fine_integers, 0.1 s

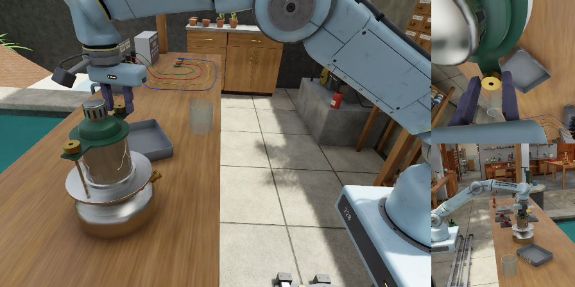R 723 -130 235, 1 0 -100, 99 -15 1, 33. Base. Camera 504 343 460, -1 -84 -55, -100 -2 5
72252,-13012,23455,23803,20372,58,3276,0,0,0

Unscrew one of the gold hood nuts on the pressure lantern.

72004,-13729,23467,27982,14132,66,3276,-1,-12,0
